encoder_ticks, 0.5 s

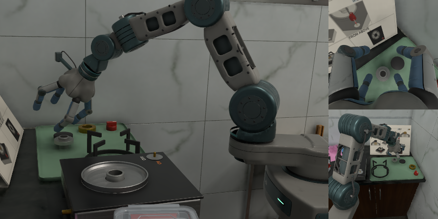R joints 6 18 23 98 1 20 135, 735 -255 108, 56 -27 -78, -80 -40 -44, 101, tips 0 -60 157, 60 0 158, 0 60 158, -60 0 157. Torso joints 554. Base. Camera 558 975 453, -11 -96 -26, -99 10 5
2118,2258,2314,3164,2056,2278,3589,101,0,-60,157,60,0,158,0,60,158,-60,0,157,554,0,0,2048

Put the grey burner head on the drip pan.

2117,2258,2323,3169,2058,2264,3589,101,0,-60,157,60,0,158,0,60,158,-60,0,157,554,0,0,2048
